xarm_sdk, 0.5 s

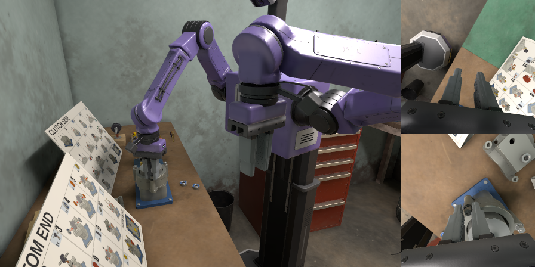R 488 -74 124, 0 0 -100, 73 -69 0, 17. L 421 329 317, 0 0 -100, 100 7 0, 26. Base. Camera 718 639 534, -48 -81 -34, -86 51 -1
right.set_servo_cartesian([487.6, -74.2, 124.3, -180.0, -0.2, 46.5])
right.set_gripper_position(156)
left.set_servo_cartesian([420.6, 329.4, 317.2, 180.0, 0.0, 94.3])
left.set_gripper_position(232)
base.move(0.0, 0.0, 0.0)

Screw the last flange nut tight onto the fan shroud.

right.set_servo_cartesian([487.4, -74.4, 124.3, -180.0, -0.1, 90.8])
right.set_gripper_position(157)
left.set_servo_cartesian([420.7, 329.4, 317.4, 180.0, 0.0, 94.3])
